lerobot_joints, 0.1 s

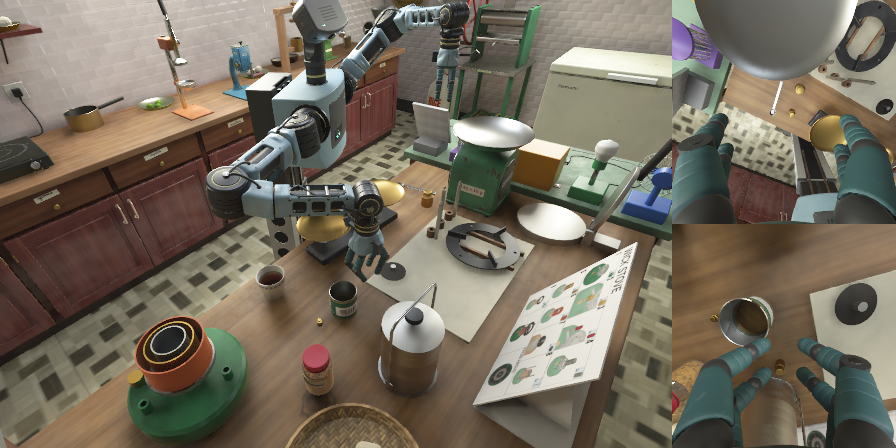R joints 98 113 -108 133 80 -84 -27, 284 -421 142, 0 -1 -100, 67 74 -1, 27, tips 19 -21 131, 19 22 131, -19 22 131, -19 -22 131. L joints 140 41 -114 96 -53 98 -40, 435 183 418, 0 0 -100, 0 -100 0, 112, tips 19 66 131, 19 -66 131, -19 -66 131, -19 66 131. Torso joints 753. Base. Camera 405 -1081 815, -23 76 -61, 97 25 -5
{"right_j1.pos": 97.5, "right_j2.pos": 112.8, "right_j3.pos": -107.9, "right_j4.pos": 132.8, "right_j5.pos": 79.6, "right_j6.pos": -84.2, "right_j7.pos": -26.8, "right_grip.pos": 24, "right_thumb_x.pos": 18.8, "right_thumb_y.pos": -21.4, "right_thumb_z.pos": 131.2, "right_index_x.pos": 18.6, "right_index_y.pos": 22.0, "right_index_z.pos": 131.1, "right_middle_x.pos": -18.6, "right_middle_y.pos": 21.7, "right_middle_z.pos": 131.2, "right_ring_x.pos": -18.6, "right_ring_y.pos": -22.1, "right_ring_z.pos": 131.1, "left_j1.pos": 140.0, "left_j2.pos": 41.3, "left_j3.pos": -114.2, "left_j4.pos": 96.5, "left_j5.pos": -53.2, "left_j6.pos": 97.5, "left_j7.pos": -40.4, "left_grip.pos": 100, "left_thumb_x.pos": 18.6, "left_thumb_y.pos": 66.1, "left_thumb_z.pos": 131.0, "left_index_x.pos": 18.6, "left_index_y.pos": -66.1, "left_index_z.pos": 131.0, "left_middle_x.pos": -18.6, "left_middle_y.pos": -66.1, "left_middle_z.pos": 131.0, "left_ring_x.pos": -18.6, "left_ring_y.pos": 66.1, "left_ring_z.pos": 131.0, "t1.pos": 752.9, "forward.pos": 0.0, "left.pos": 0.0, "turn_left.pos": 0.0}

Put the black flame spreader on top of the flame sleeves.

{"right_j1.pos": 95.7, "right_j2.pos": 96.8, "right_j3.pos": -112.3, "right_j4.pos": 131.1, "right_j5.pos": 78.2, "right_j6.pos": -77.8, "right_j7.pos": -11.7, "right_grip.pos": 23, "right_thumb_x.pos": 18.8, "right_thumb_y.pos": -20.9, "right_thumb_z.pos": 131.4, "right_index_x.pos": 18.6, "right_index_y.pos": 21.2, "right_index_z.pos": 131.4, "right_middle_x.pos": -18.6, "right_middle_y.pos": 20.7, "right_middle_z.pos": 131.5, "right_ring_x.pos": -18.6, "right_ring_y.pos": -21.2, "right_ring_z.pos": 131.4, "left_j1.pos": 140.0, "left_j2.pos": 41.3, "left_j3.pos": -114.2, "left_j4.pos": 96.4, "left_j5.pos": -53.2, "left_j6.pos": 97.6, "left_j7.pos": -40.4, "left_grip.pos": 100, "left_thumb_x.pos": 18.6, "left_thumb_y.pos": 66.1, "left_thumb_z.pos": 131.0, "left_index_x.pos": 18.6, "left_index_y.pos": -66.1, "left_index_z.pos": 131.0, "left_middle_x.pos": -18.6, "left_middle_y.pos": -66.1, "left_middle_z.pos": 131.0, "left_ring_x.pos": -18.6, "left_ring_y.pos": 66.1, "left_ring_z.pos": 131.0, "t1.pos": 752.9, "forward.pos": 0.0, "left.pos": 0.1, "turn_left.pos": 0.0}
